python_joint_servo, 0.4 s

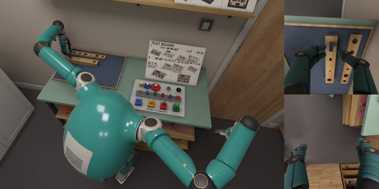R joints 104 141 -69 109 115 -99 -30, 272 -555 1013, 0 0 -100, 89 46 0, 126, tips 0 -75 146, 12 74 147, -12 74 147. L joints 106 125 -97 70 -67 83 -6, 299 729 903, 0 0 -100, 88 47 0, 28, tips 0 23 145, 12 -22 146, -12 -22 147. Torso joints 372. Base. Camera -239 -380 1824, 50 33 -80, 60 -79 5
right.servo_j([1.823, 2.454, -1.212, 1.899, 2.013, -1.724, -0.522])
right.gripper.move(0.126)
right.move_thumb(0.000, -0.075, 0.146)
right.move_index(0.012, 0.074, 0.147)
right.move_middle(-0.012, 0.074, 0.147)
left.servo_j([1.842, 2.176, -1.696, 1.229, -1.174, 1.442, -0.097])
left.gripper.move(0.028)
left.move_thumb(0.000, 0.023, 0.145)
left.move_index(0.012, -0.022, 0.146)
left.move_middle(-0.012, -0.022, 0.147)
torso.move(0.372)
base.move(0.000, 0.000, 0.000)

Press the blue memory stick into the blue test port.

left.servo_j([1.822, 2.173, -1.751, 1.256, -1.145, 1.369, -0.097])
left.gripper.move(0.020)
left.move_thumb(0.000, 0.017, 0.144)
left.move_index(0.012, -0.017, 0.145)
left.move_middle(-0.012, -0.017, 0.146)
